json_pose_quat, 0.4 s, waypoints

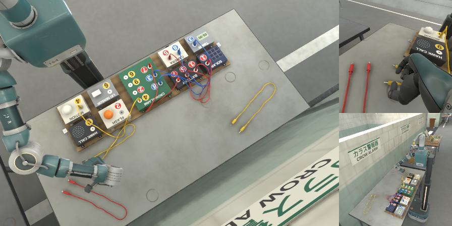R 446 -200 33, 7 -49 -87, -99 -15 0, 12, tips 17 28 106, 17 66 108, 7 44 74, -10 40 66, -21 39 60. Base. Camera 633 134 1187, -20 12 -97, 52 86 0
{"arm": {"position": [0.446, -0.200, 0.033], "rotation": [0.168, 0.734, -0.629, 0.194], "gripper": 0.012, "thumb": [0.017, 0.028, 0.106], "index": [0.017, 0.066, 0.108], "middle": [0.007, 0.044, 0.074], "ring": [-0.010, 0.040, 0.066], "little": [-0.021, 0.039, 0.060]}, "base": [0.000, 0.000, 0.000]}

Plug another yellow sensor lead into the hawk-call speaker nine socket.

{"arm": {"position": [0.448, -0.202, 0.007], "rotation": [0.150, 0.791, -0.553, 0.214], "index": [0.017, 0.065, 0.108]}}
